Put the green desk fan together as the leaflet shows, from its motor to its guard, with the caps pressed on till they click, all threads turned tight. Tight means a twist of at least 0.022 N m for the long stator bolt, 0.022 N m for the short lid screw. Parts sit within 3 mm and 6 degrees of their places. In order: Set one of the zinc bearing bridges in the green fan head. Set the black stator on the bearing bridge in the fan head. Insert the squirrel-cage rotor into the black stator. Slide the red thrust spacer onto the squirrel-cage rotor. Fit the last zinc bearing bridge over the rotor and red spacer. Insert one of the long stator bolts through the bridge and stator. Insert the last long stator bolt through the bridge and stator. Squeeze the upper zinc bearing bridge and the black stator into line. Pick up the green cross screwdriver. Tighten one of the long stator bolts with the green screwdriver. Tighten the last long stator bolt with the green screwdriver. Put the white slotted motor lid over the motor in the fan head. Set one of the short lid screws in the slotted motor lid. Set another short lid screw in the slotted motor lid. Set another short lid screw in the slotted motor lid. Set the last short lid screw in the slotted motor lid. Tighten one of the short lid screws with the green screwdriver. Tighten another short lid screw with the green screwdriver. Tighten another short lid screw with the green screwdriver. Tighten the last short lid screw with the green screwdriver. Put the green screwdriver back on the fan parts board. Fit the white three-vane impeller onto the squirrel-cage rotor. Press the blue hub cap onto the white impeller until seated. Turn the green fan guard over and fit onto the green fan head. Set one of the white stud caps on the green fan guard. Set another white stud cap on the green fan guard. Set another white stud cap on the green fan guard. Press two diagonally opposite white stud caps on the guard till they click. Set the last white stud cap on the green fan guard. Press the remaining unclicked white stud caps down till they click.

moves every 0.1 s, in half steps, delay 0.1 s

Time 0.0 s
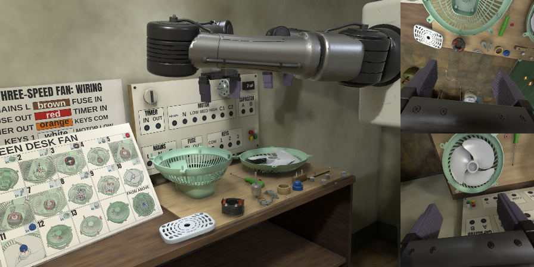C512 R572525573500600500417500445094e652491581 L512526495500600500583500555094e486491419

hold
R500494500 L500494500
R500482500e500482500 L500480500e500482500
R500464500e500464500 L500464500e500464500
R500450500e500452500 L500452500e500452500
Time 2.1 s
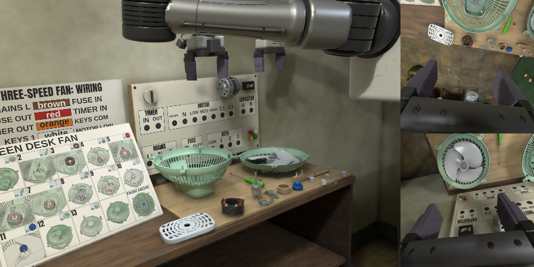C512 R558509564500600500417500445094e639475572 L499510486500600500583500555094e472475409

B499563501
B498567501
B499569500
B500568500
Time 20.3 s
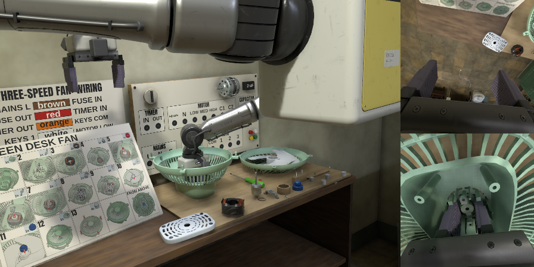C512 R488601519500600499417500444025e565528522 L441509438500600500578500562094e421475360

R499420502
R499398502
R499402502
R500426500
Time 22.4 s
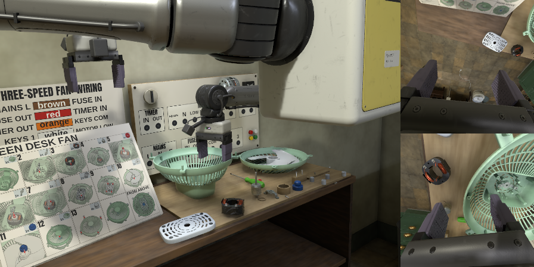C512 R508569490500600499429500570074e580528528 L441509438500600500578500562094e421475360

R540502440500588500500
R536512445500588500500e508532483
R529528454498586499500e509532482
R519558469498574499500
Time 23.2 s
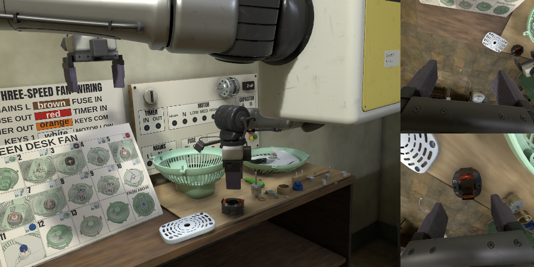C512 R518586474501600500523500597074e587545518 L441510438500600500578500562094e421475360

R500512503500504500500
hold
R500500500
hold
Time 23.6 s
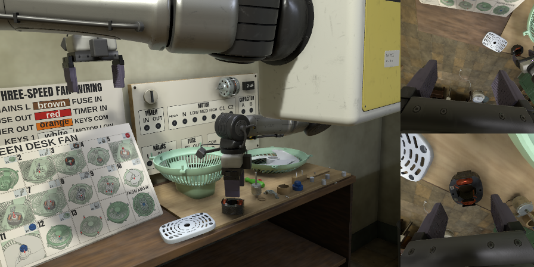C512 R518588475500600500526500596074e587546518 L441509438500600500578500562094e421475360

hold
R496508502504502514500
R490518503509502527500
R493526502511502531500
R494532501509502527500
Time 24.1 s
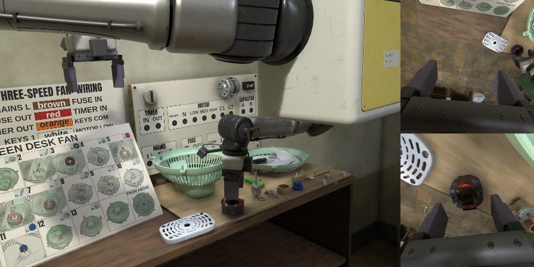C512 R517591475488599504527500596074e592547517 L441509438500600500578500562094e421475360

R494540501505502517500
R497546500
R499532502
hold
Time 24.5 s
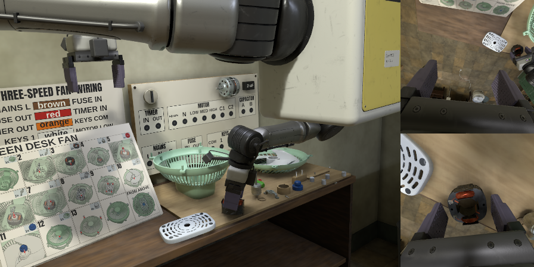C512 R516599475478597507529499596074e595551515 L441509438500600500578500562094e421475360

hold
R500500500500500500492
hold
hold
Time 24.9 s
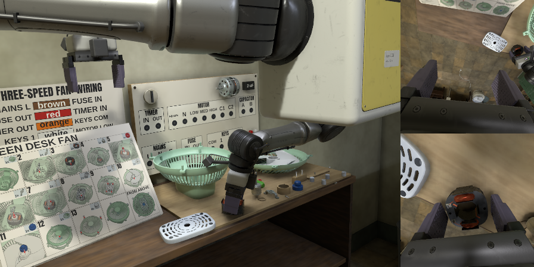C512 R516600475478597507528499596068e595551515 L441509438500600500578500562094e421475360

R500500500500500500492
hold
R500500500500500500492
hold
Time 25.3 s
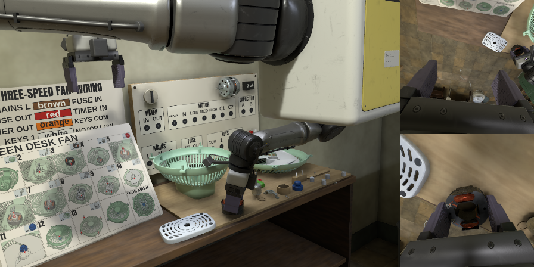C512 R516600475478597507528499596062e595551515 L441509438500600500578500562094e421475360

hold
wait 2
R501466498500490500500
R501430498500480497500
R499400502500470497500
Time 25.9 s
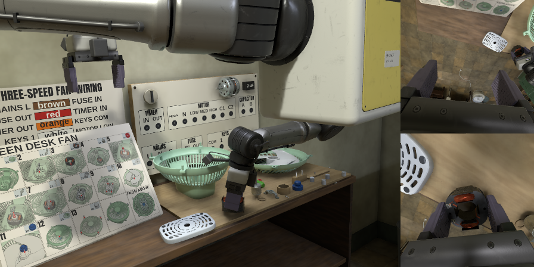C512 R516593475478598505522499598062e594548518 L441510438500600500578500562094e421475360

R496388505500462497500
R490386513498456499500
R482394526498450499500
R465416554500448500500
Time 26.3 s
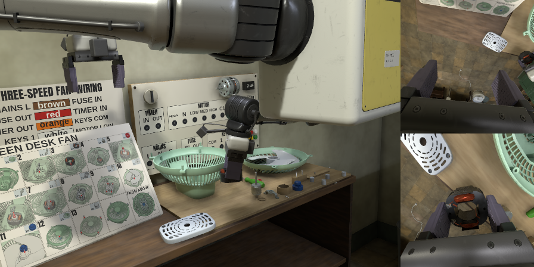C512 R514571477479598498491500600062e589535526 L441510438500600500578500562094e421475360

R450444576500448500500
R444472591499452502500
R440490595500458503500
R440508595500462503500
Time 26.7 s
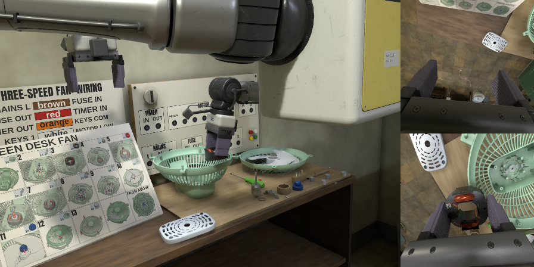C512 R503564495481598491458500591062e587524532 L441509438500600500578500562094e421475360

R442522592500466503500
R446542587500478503500
R452558580
R463558560
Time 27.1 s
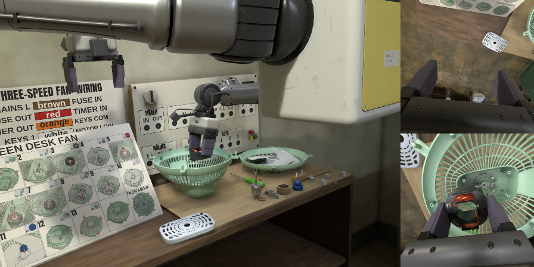C512 R492572513481597487443500582062e581523531 L441509438500600500578500562094e421475360

R475546541
R484526523
R493512509
R498502503
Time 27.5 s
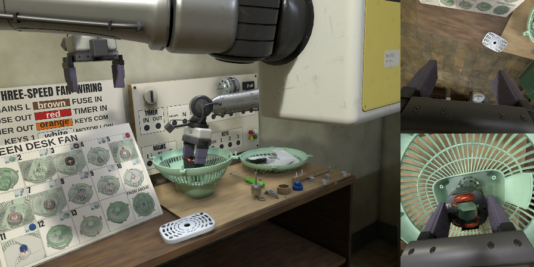C512 R488578519481597488443500582062e578525529 L441509438500600500578500562094e421475360

hold
hold
R500500500
hold
hold
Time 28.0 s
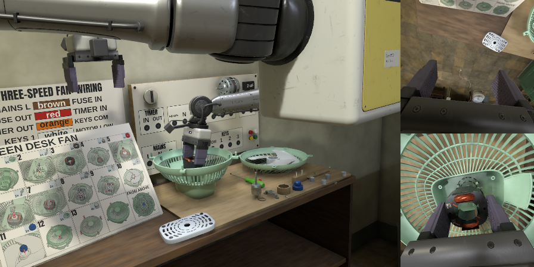C512 R488579519481597488444499583062e578525529 L441509438500600500578500562094e421475360

R500518500
R500538500499500502500
R501554498
R500554500
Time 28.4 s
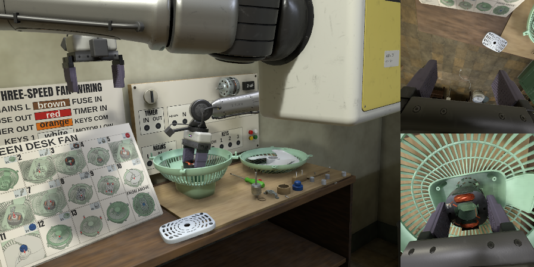C512 R488584519481597487444500583062e578528527 L441509438500600500578500562094e421475360

R499544502
R499528502
R500514500
R500504500
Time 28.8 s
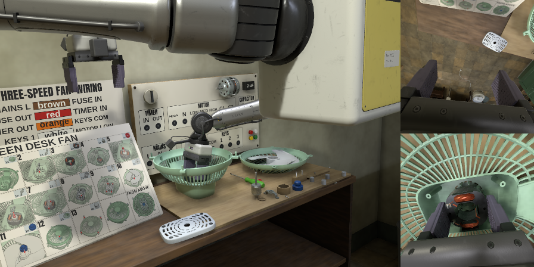C512 R488592519481597487444500583062e577531525 L441509438500600500578500562094e421475360

R500500500
hold
hold
R502498501499500502500
hold
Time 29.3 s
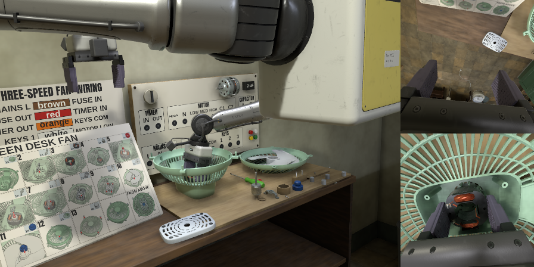C512 R488593519480597487443499583062e577531525 L441509438500600500578500562094e421475360

R500498503499500502500
hold
hold
hold
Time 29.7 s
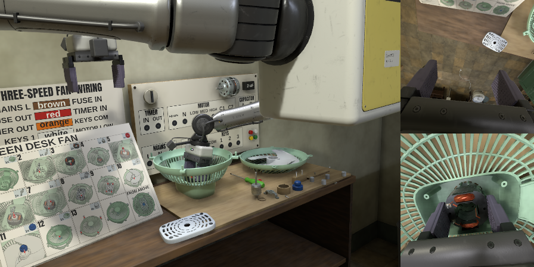C512 R488593520480597486444500583062e578531525 L441509438500600500578500562094e421475360

hold
R500506500
R500512500
hold
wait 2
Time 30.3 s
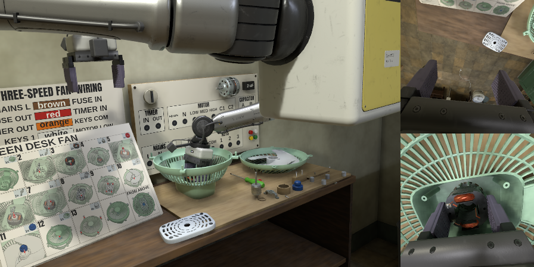C512 R488595519480597486443500582062e577532525 L441509438500600500578500562094e421475360

hold
hold
R500504500
R500508500
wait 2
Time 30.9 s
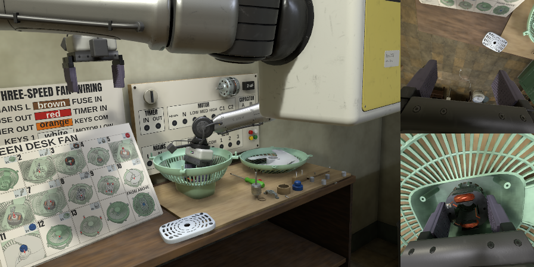C512 R488595520480597486443500582062e577533525 L441509438500600500578500562094e421475360

R500504500500500500510
R500504500500500500508
hold
hold
hold
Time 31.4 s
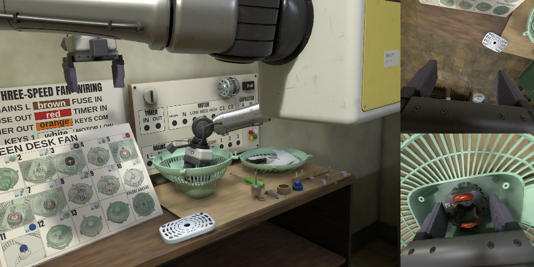C512 R488596520480597486443500582069e577533525 L441509438500600500578500562094e421475360

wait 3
R500498497
R500476497
R500448500
R500418503
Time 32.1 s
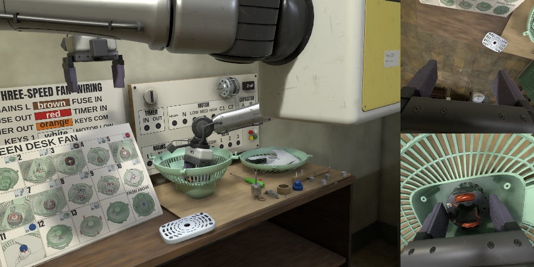C512 R488592519480597486443500582070e578530526 L441510438500600500578500562094e421475360

R499406502
R498418499
R500444500
R500470500
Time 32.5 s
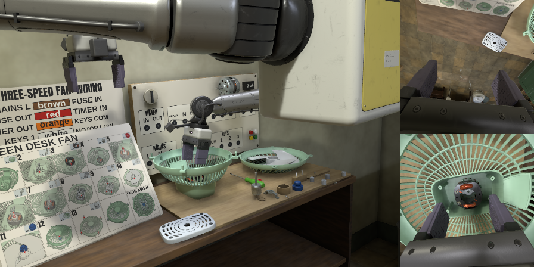C512 R488575520480597487444500583070e579523530 L441509438500600500578500562094e421475360

R500488500
hold
hold
hold
R524482489502500497492
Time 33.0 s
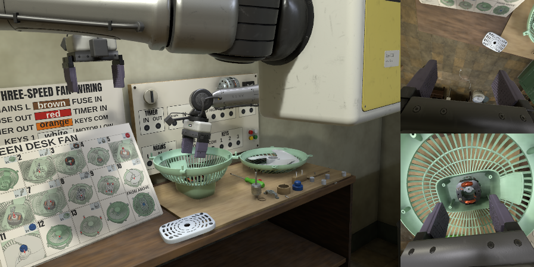C512 R488573520480597486443500583070e579523531 L441509438500600500578500562094e421475360

R551462477506500492500
R576452468509500489500
R588454463508500486500
R599468459509500482492
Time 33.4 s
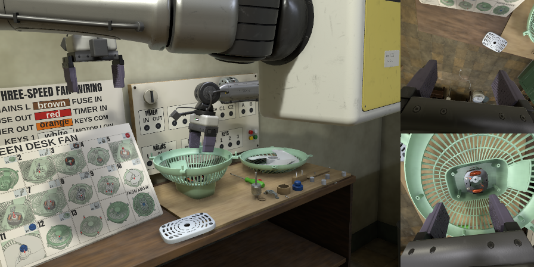C512 R499565515485598491444499583061e588518535 L441509438500600500578500562094e421475360

R603486457512500479500
R603510457511500480492
R600532457508500486500
R591556460505500491492
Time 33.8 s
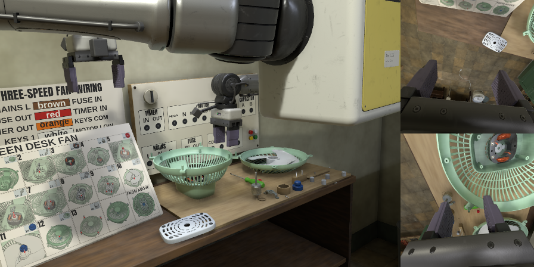C512 R520564506497600499443499583049e599518536 L441509438500600500578500562094e421475360

R578568462
R555558472498500499492
R536540483
R519522492500500500491
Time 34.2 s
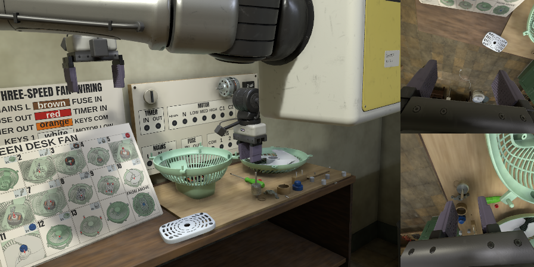C512 R535576499500600500444500583032e609523534 L441510438500600500578500562094e421475360

R508510496
hold
hold
R502520501
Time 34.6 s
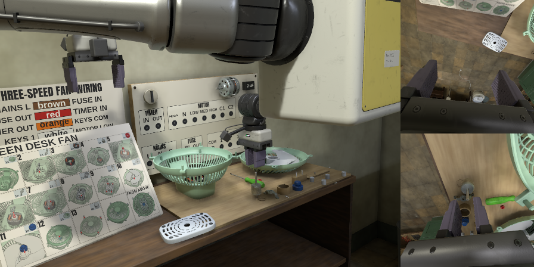C512 R536578498500600500443500583023e610524534 L441509438500600500578500562094e421475360

R502540501e499510494
R503550500
R500542500
R500526500
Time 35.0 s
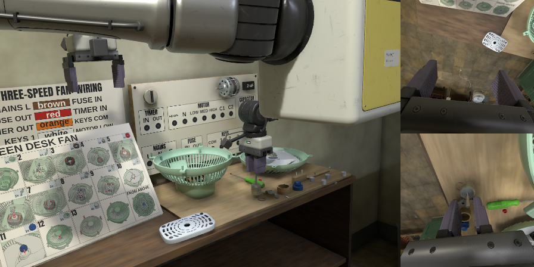C512 R537585499500600500444500583023e610527532 L441509438500600500578500562094e421475360

hold
hold
R500500500500500500494
hold
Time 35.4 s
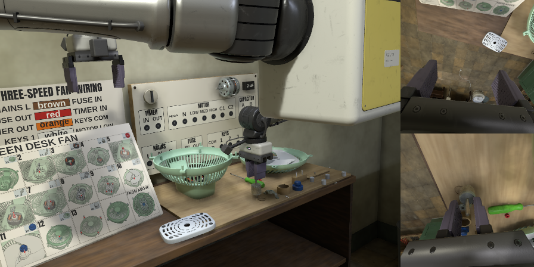C512 R537588499500600500443500583023e610527532 L441509438500600500578500562094e421475360

hold
R500500500500500500494
hold
R500500500500500500495
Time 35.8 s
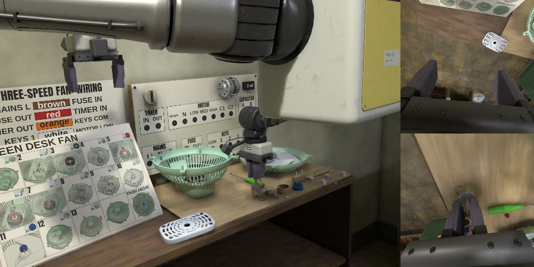C512 R537588499500600500444500583013e610527532 L441509438500600500578500562094e421475360

hold
R500500500500500500497
hold
hold
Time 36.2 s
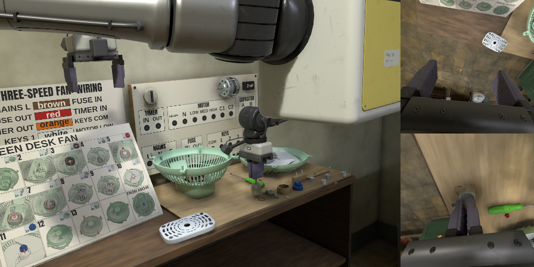C512 R537588499500600500444500583005e610527532 L441509438500600500578500562094e421475360

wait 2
R499474502500500500504
R496444502
R479418511
R461404517
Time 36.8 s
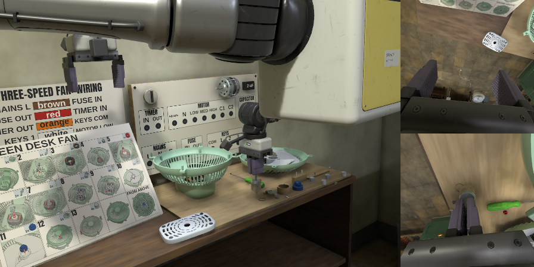C512 R536580499500600500443500582005e609523534 L441509438500600500578500562094e421475360

R451396520
R448396520
R440408527
R428422533
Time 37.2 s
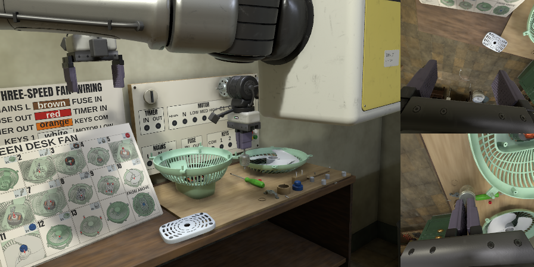C512 R526559503500600500443500582005e599514538 L441509438500600500578500562094e421475360

R412452537
R402484540
R402520540
R411548539
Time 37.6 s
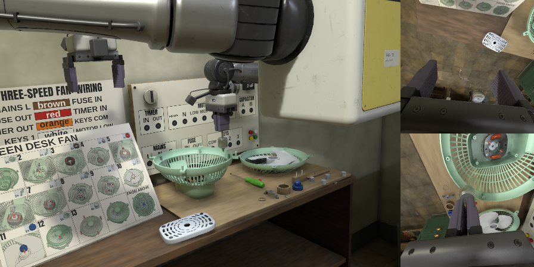C512 R507551511500600500444500583005e583511536 L441509438500600500578500562094e421475360

R424574534
R436586529
R450578522
R465560515
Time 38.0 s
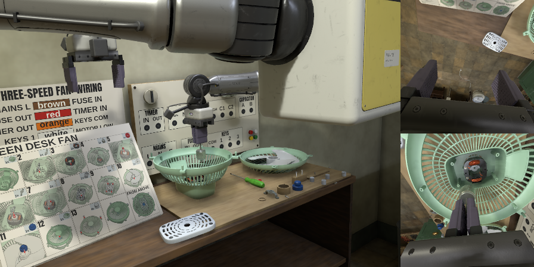C512 R492566518500600500444501583005e571516530 L441509438500600500578500562094e421475360

R481536511
R493518505
R498506503
hold
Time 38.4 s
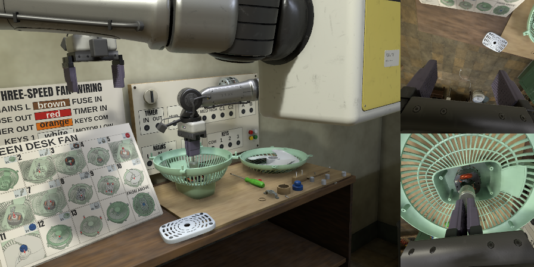C512 R488572519500600500444500583005e569518529 L441509438500600500578500562094e421475360

hold
hold
R500512500
R500524500498500499500
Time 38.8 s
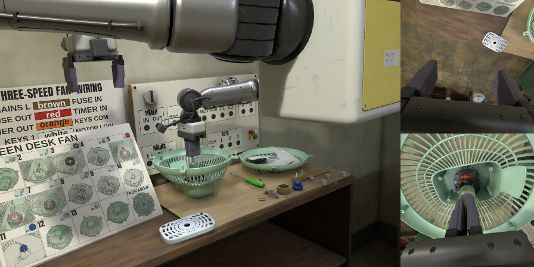C512 R488574520500600500444500583005e569519528 L441509438500600500578500562094e421475360

R501528498
R500524500497500500500
R502516501
hold
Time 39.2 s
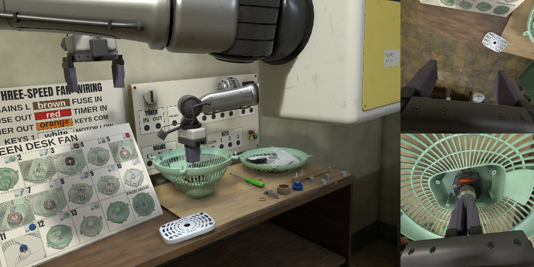C512 R488579519500600498444501583005e569521527 L441509438500600500578500562094e421475360

R500500500
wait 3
R500498500503500500500
R499498502
hold
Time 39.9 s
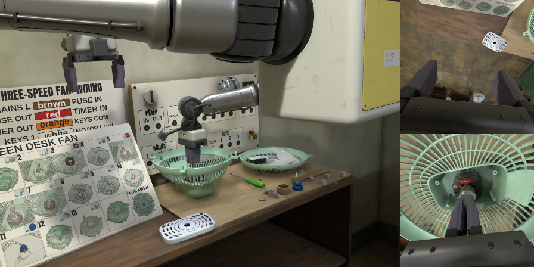C512 R488579519500600500444500583005e569521527 L441509438500600500578500562094e421475360

hold
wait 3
R501500498502500501500
hold
hold
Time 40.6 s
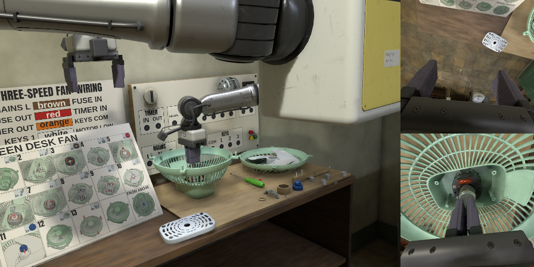C512 R488579519500600500444500583005e569521527 L441509438500600500578500562094e421475360

hold
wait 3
R500504500
R500508500
hold
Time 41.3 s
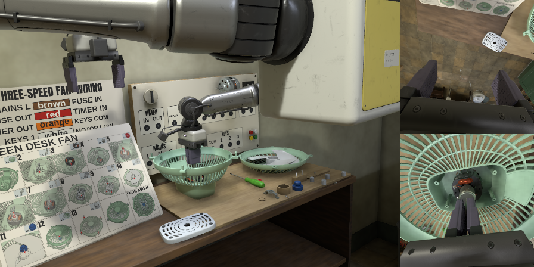C512 R488580519500600500444500583005e569522527 L441509438500600500578500562094e421475360

hold
hold
R499512502
R499524502499500502500
R500522500
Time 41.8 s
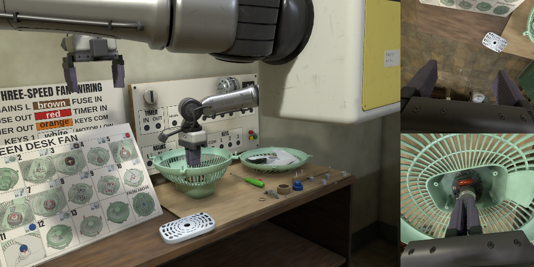C512 R488582520500600500443500582005e569523526 L441509438500600500578500562094e421475360

hold
R499500502
hold
hold
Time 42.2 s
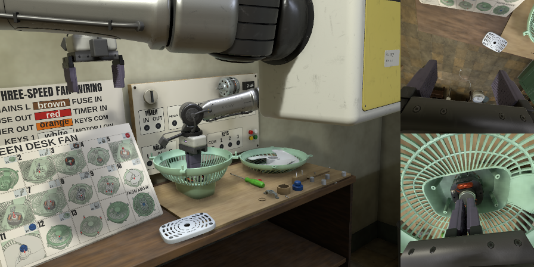C512 R488584520499600500444500583005e569523526 L441509438500600500578500562094e421475360

hold
hold
R500500497501500498500
hold
hold
